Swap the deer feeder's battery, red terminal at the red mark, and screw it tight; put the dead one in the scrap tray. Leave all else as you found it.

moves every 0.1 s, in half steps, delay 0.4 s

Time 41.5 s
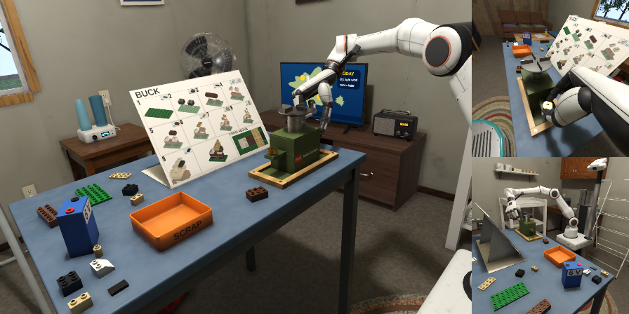C522 R554578481502588452400500496009t522545676i522587678m509564589r486560580l469559572e612523416

R503502497500510500500t500504499i500496499
R505502498500526500500t500499500i500501500r500499500
R508502497500544500500i500501500r500499500
R510502495502560501500t501498500i500502500
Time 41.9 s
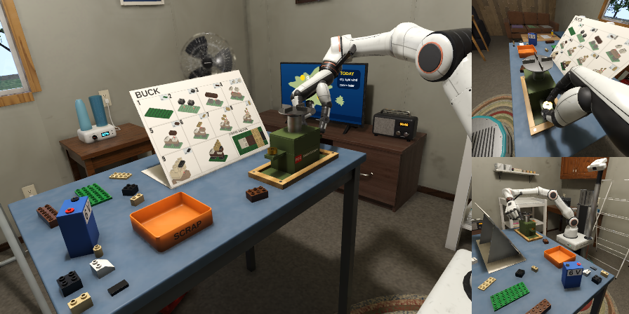C522 R554578481503587450400500493010t522545676i522587678m509564589r486560580l469559572e611527419

R510500495502574501500t501498500i500502500
R511500494502580501500t501497500i500503500
R512500492504584501500
R510500491504586500500t500499500m500500503r500499502l500499502
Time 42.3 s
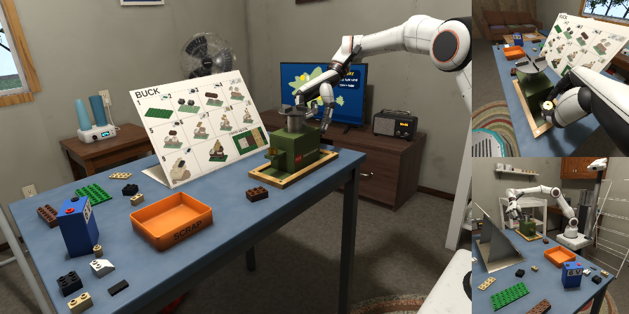C522 R555579481492586450401501517012t521543676i522589678m509564589r486560580l469559572e614521413

R508498490504580500500m500498509r500499505l501497507
R506498490504566500500t499500500i499500500m500499506r500498510l501498505
R505500491504550500500i499500500m500499509l502497505
R503502493503544499500m500499508r500499506l501498504
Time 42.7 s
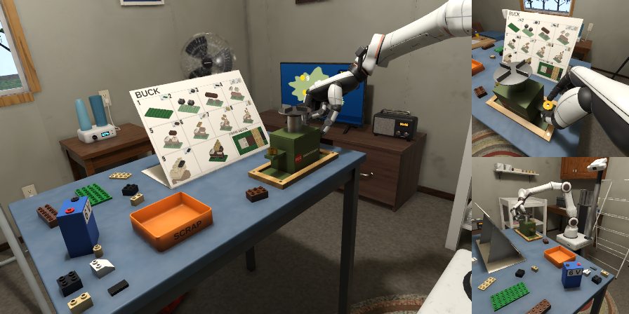C522 R555579481465586462428501569017t522540676i522592678m509564589r486559580l469559572e620508389

R502502494501544498500m500499507l501498504
R500500494503542499500m500500503r500500503
R500500494503538499500m500501502l500500502
R500500494501534498500
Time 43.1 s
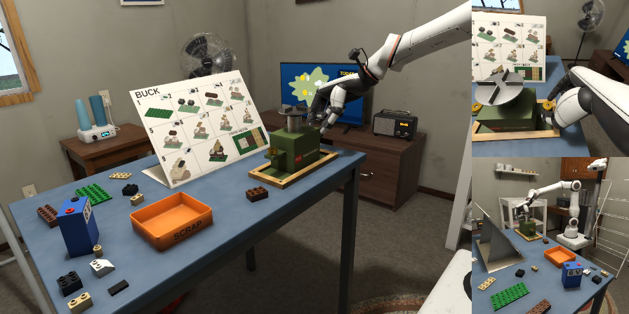C522 R556579481452586482465500594016t521540676i521593678m509562599r486557590l470555579e624504366

R500502494501532498500l500501501
R500502496501530498500l500501501
R500500496503528499500l500501501
R499500497503518499500
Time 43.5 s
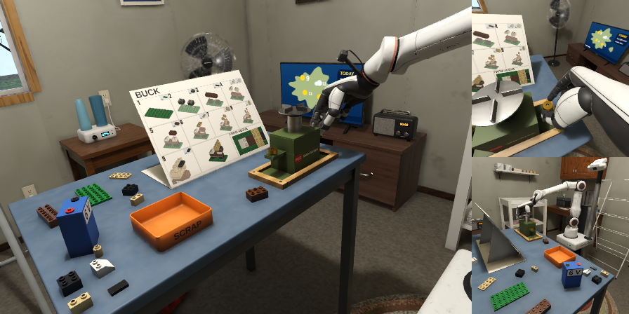C522 R556579480449586497495501600016t521540676i521593678m509562605r486557593l470554583e627504355

hold
hold
hold
Rt500502500i500496500
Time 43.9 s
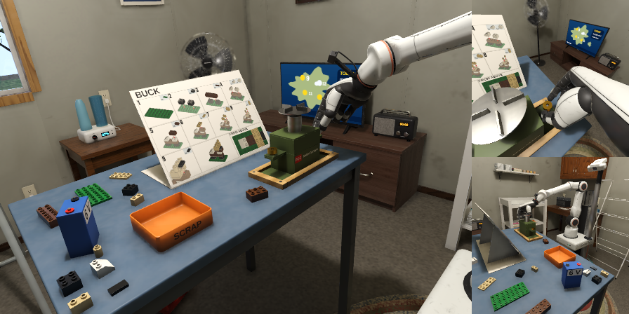C522 R556579480450586509516500599017t521540676i521593678m509562605r486557593l470555584e630505350

R500502500500498500500t500505500i501494500
R502502501500496500500i501493500
R502502501500496500500t500504500i500498499
R500502500500496500500t500501500i500496499
R500502500500492500500t500507498i501491497m500500498r499501498l501500498
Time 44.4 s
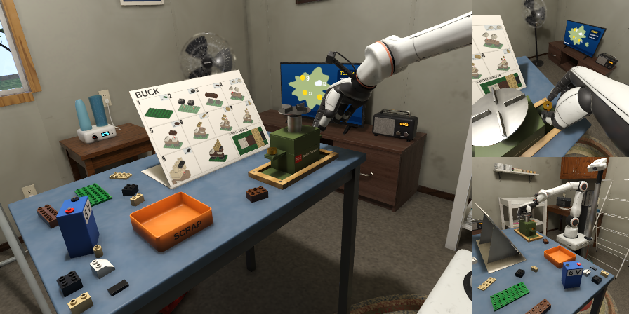C522 R556578480451587509517499598016t521541676i521592678m509562605r486557593l470555584e631505350

R501502503500484500500t501512496i502485496m500499495r500500496l501501496
R501502503500476500500t501514496i503483495r500500496
R501502503500470500500m500500495r500500496l501501496
R501502503500466500500m500500495r500500496l501501497
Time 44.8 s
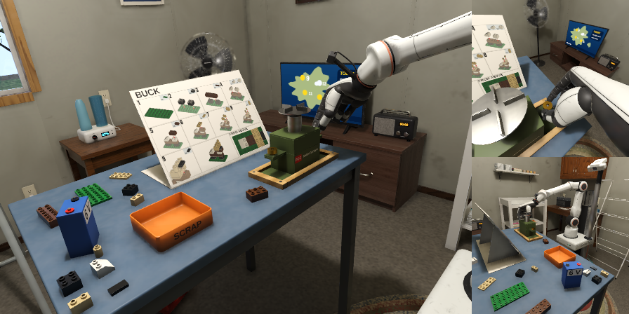C522 R556578480451587508515499599011t521544677i522589678m509562605r486557593l470555584e630505350

R500502504500464500500m500500496r500501496l500501497
R500502504499460502500m500500496r500501496l500501497
R500502504499458502500m500500496r500501496l500501497
R499502504499460502500m500500496r499501496l500501497
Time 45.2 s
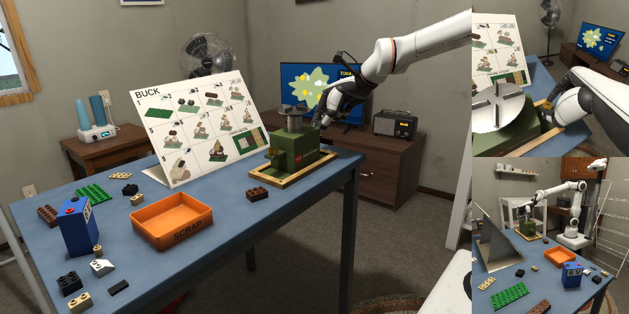C522 R556579480451587501501500600008t522545676i522587678m509562601r486557589l470556580e628504353

R499500504499458502500m500500496l500501497
R496502505500446500500m500501497r499502498
R495502507500430500500
R493502506497418501500
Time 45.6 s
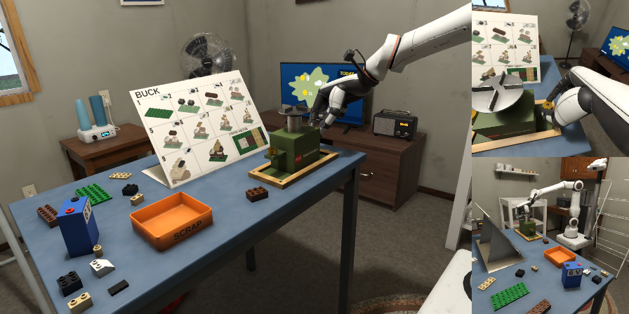C522 R556579481452587487473500596008t522545676i523587678m510562595r486558584l470558576e625504362

R492502505497418501500m499501499r500502499
R490502503497420501500
R491502501498420499500
R492502499496426499500
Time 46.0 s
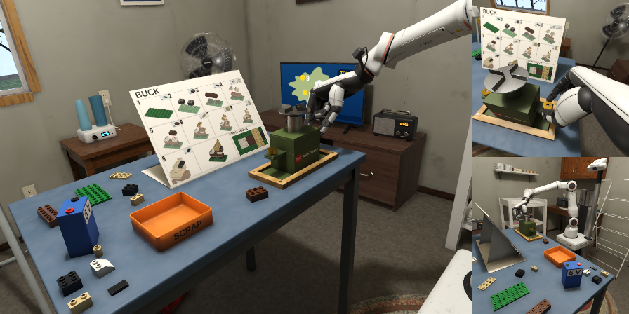C522 R555578481463588468434500575009t522545676i522587678m510563590r486560580l469559573e622506380

R493502497496436499500
R494502498496460500500
hold
R501502496
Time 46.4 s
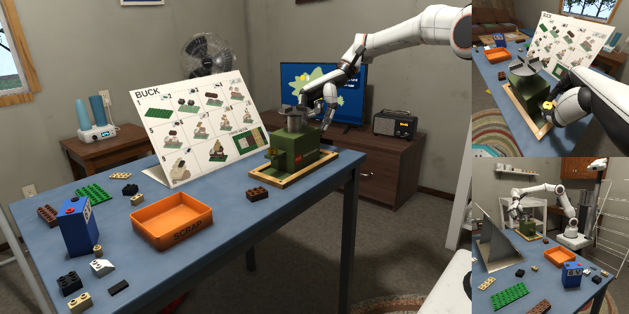C522 R555578481485588454405500531009t522545676i523587678m509564589r486561580l469559572e616516407

hold
Rt501511497i501488497
R501502496500502500500t500504499i500495499
R503502497501506498500t500499500i501500500
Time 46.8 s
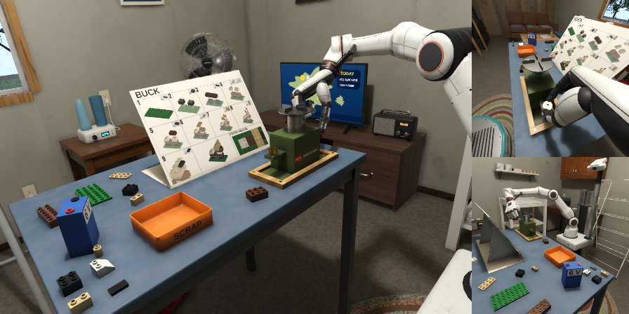C522 R554578481503587451400500493009t522545676i523587678m509564589r486561580l469559572e611526419

R505502498500524500500t500499500i500501500
R508502497500542500500t500498500i500501500
R510502495502560501500t501498500i500502500
R510502495502574501500t501496500i500503499
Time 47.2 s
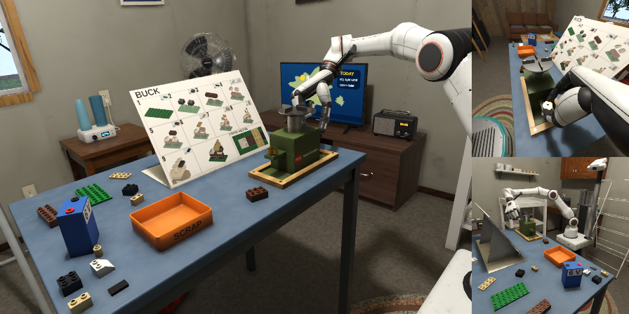C522 R554578481503587450400500494010t522545676i522587678m509564589r486561580l469559572e611526419

R513500494502580501500
R511500494504584501500t500499500
R510500491504588500500i499501500m500498507r500497504l501498505
R509500488504584500500m500499506r500498505l500498504
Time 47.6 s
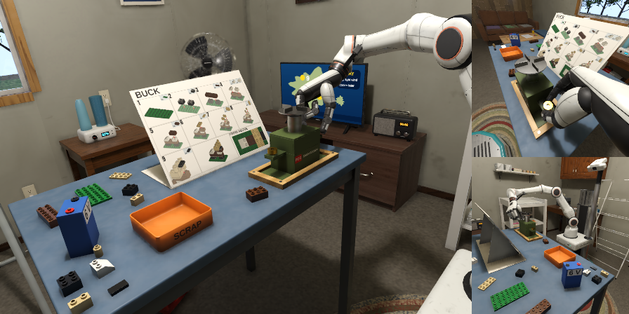C522 R555579481490586451402501521014t521542676i522590679m509564589r486561580l469559572e616518409

R506500490504568500500m500499510r500497509l501498508
R505500493504552500500r500499506
R502502494503546499500m500501506r500500505l500500504
R503502493503542499500m500500503r500500503l500500503
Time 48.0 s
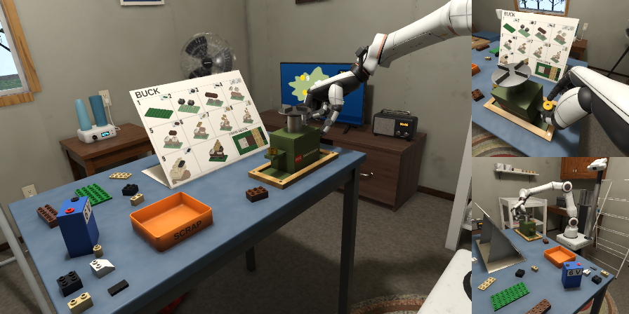C522 R555579481463586464431501573017t522540676i522593678m509563591r486560581l469558574e621506383

R501502492501542498500m500500503r500500503
R500500494501540498500m500500503
R500500496503536499500m500500503r500499502l501499501
R501502496503532499500
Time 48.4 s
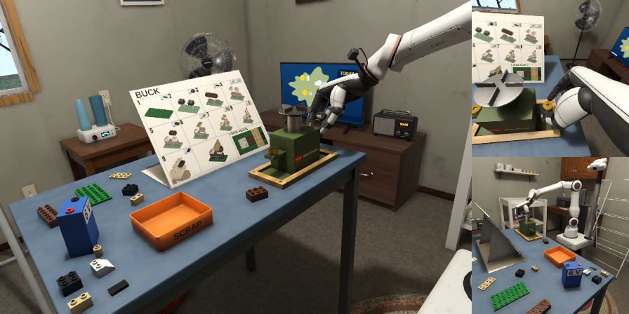C522 R556578481452586483468500595017t522540676i522593678m509562601r486558590l469556581e624504363

R500502496501532498500
R500502496501530498500
R499500497502520501500
hold
